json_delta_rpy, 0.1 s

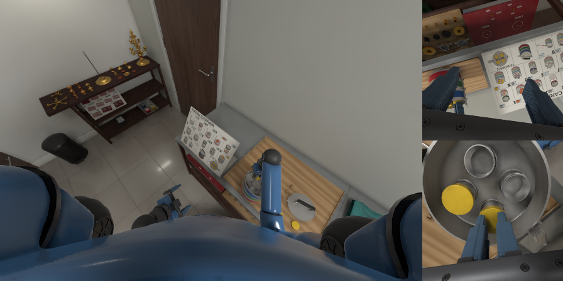R 388 -238 169, 0 -1 -100, -15 99 -1, 17. L 232 148 240, 59 -32 -74, 76 52 38, 94. Base. Camera 98 6 940, 55 3 -84, 7 -100 0

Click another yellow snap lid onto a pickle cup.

{"right": {"position": {"x": 0.2, "y": 0.2, "z": -3.3}, "rotation": {"roll": -0.1, "pitch": 0.5, "yaw": 0.0}, "grip": 0.17}}
